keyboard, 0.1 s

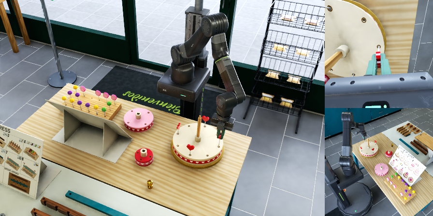R 286 1202 1171, -2 100 -4, 91 0 -42, 8. Base. Camera 1346, -1 65 76, 100 1 0

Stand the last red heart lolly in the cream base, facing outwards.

> f5 x8
